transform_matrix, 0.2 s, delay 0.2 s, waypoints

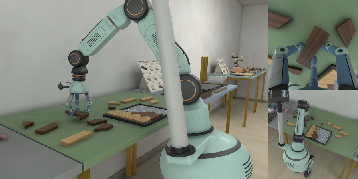R 433 156 848, 1 4 -100, 3 -100 -3, 46, tips 0 -36 147, 24 17 145, -24 17 145. Base. Camera -373 793 1130, 59 -79 -17, -80 -60 2
matrix: 0.999 0.034 0.009 0.433 0.034 -0.999 0.035 0.156 0.011 -0.035 -0.999 0.848; gripper: 0.046; thumb: 0.000 -0.036 0.147; index: 0.024 0.017 0.145; middle: -0.024 0.017 0.145
base: 0.000 0.000 0.000

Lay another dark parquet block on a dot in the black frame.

matrix: 0.890 0.452 -0.067 0.358 0.456 -0.887 0.073 -0.005 -0.026 -0.096 -0.995 0.850; gripper: 0.030; thumb: 0.000 -0.025 0.144; index: 0.018 0.011 0.143; middle: -0.019 0.011 0.143
